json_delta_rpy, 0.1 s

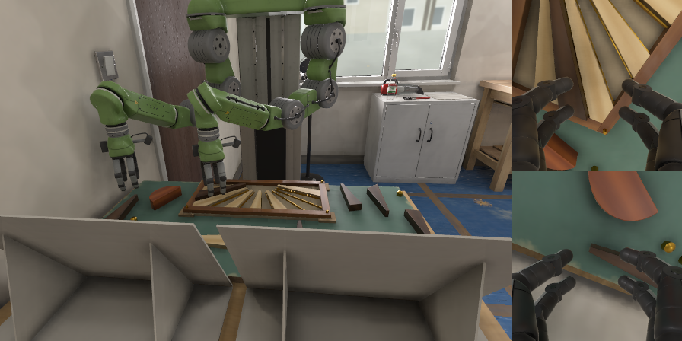R 418 -397 95, 0 0 -100, 89 45 0, 51, tips 19 -34 146, 18 34 146, -18 34 147, -18 -34 147. L 418 -127 85, 0 0 -100, 90 44 0, 54, tips 18 35 147, 18 -34 147, -18 -35 147, -18 36 147. Base. Camera 1154 113 472, -90 -14 -41, -13 99 -4

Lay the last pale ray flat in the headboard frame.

{"right": {"position": {"x": 0.5, "y": -0.1, "z": -0.3}, "grip": 0.40}, "left": {"position": {"x": 27.6, "y": 4.4, "z": -0.2}, "rotation": {"roll": 0.2, "pitch": 0.3, "yaw": -3.2}}}
